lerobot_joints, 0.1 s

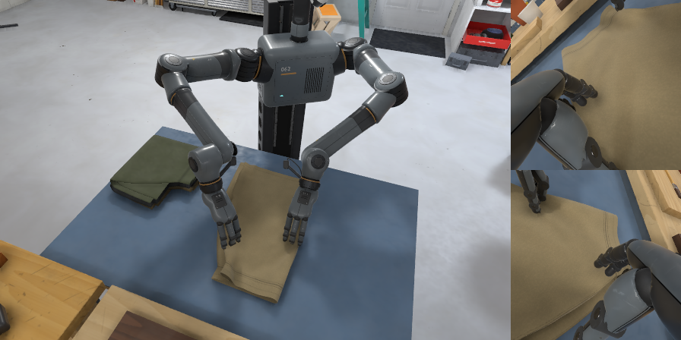R joints 85 87 -95 99 96 -44 9, 618 -374 874, -13 -8 -99, 93 33 -15, 96, tips 17 -13 122, 29 106 123, 6 107 124, -18 107 121. L joints 94 23 -101 83 59 -40 69, 620 -154 817, 2 -1 -100, -84 54 -3, 96, tips 17 9 122, 29 -106 123, 6 -107 124, -18 -107 121. Torso joints 546. Base. Camera 1241 -412 1701, -70 15 -70, 20 98 0
{"right_j1.pos": 85.0, "right_j2.pos": 87.2, "right_j3.pos": -95.2, "right_j4.pos": 99.3, "right_j5.pos": 95.8, "right_j6.pos": -44.5, "right_j7.pos": 9.4, "right_grip.pos": 100, "right_thumb_x.pos": 16.9, "right_thumb_y.pos": -12.7, "right_thumb_z.pos": 121.8, "right_index_x.pos": 29.1, "right_index_y.pos": 106.0, "right_index_z.pos": 123.1, "right_middle_x.pos": 5.6, "right_middle_y.pos": 106.8, "right_middle_z.pos": 124.0, "right_ring_x.pos": -18.0, "right_ring_y.pos": 107.4, "right_ring_z.pos": 121.3, "left_j1.pos": 93.8, "left_j2.pos": 23.0, "left_j3.pos": -101.3, "left_j4.pos": 83.2, "left_j5.pos": 58.8, "left_j6.pos": -40.1, "left_j7.pos": 69.0, "left_grip.pos": 100, "left_thumb_x.pos": 17.2, "left_thumb_y.pos": 9.2, "left_thumb_z.pos": 121.6, "left_index_x.pos": 29.1, "left_index_y.pos": -106.1, "left_index_z.pos": 123.4, "left_middle_x.pos": 5.6, "left_middle_y.pos": -107.2, "left_middle_z.pos": 124.0, "left_ring_x.pos": -18.0, "left_ring_y.pos": -106.8, "left_ring_z.pos": 120.9, "t1.pos": 546.0, "forward.pos": 0.0, "left.pos": 0.0, "turn_left.pos": 0.0}

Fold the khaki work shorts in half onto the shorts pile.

{"right_j1.pos": 84.9, "right_j2.pos": 91.4, "right_j3.pos": -97.3, "right_j4.pos": 108.0, "right_j5.pos": 83.3, "right_j6.pos": -42.6, "right_j7.pos": 28.2, "right_grip.pos": 100, "right_thumb_x.pos": 17.0, "right_thumb_y.pos": -12.5, "right_thumb_z.pos": 122.4, "right_index_x.pos": 29.2, "right_index_y.pos": 105.9, "right_index_z.pos": 123.1, "right_middle_x.pos": 5.6, "right_middle_y.pos": 106.6, "right_middle_z.pos": 124.7, "right_ring_x.pos": -18.4, "right_ring_y.pos": 107.3, "right_ring_z.pos": 121.4, "left_j1.pos": 93.4, "left_j2.pos": 22.8, "left_j3.pos": -101.5, "left_j4.pos": 82.9, "left_j5.pos": 58.5, "left_j6.pos": -39.9, "left_j7.pos": 69.0, "left_grip.pos": 100, "left_thumb_x.pos": 16.5, "left_thumb_y.pos": 7.6, "left_thumb_z.pos": 122.4, "left_index_x.pos": 29.2, "left_index_y.pos": -105.3, "left_index_z.pos": 123.6, "left_middle_x.pos": 5.6, "left_middle_y.pos": -106.3, "left_middle_z.pos": 124.8, "left_ring_x.pos": -18.1, "left_ring_y.pos": -106.7, "left_ring_z.pos": 120.9, "t1.pos": 545.7, "forward.pos": 0.0, "left.pos": 0.0, "turn_left.pos": 0.0}
